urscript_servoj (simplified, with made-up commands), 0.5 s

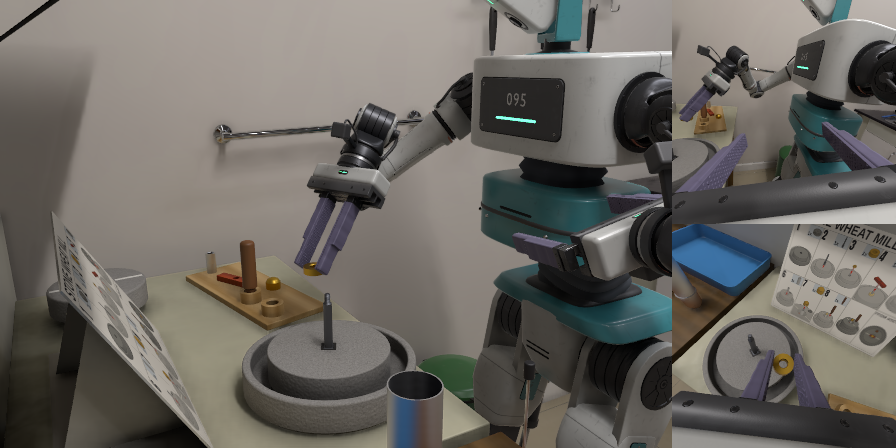R joints 49 22 -50 120 -147 95 39, 506 -29 169, 57 28 -77, 45 -90 0, 33. L joints -12 51 26 115 -38 103 -51, 247 236 264, -25 -95 -17, -93 19 30, 128. Torso joints 385. Base. Camera 808 795 476, -37 -89 -27, -92 39 -3
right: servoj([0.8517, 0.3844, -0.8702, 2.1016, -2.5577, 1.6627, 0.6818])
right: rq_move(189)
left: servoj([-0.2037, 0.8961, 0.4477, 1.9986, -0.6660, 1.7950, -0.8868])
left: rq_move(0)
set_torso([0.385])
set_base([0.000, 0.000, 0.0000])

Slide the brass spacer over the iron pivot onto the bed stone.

right: servoj([0.9772, 0.2111, -0.9942, 1.9001, -2.5475, 1.5780, 0.6770])
right: rq_move(208)
left: servoj([-0.2041, 0.8958, 0.4485, 1.9990, -0.6655, 1.7946, -0.8863])
set_base([0.000, 0.000, -0.0003])
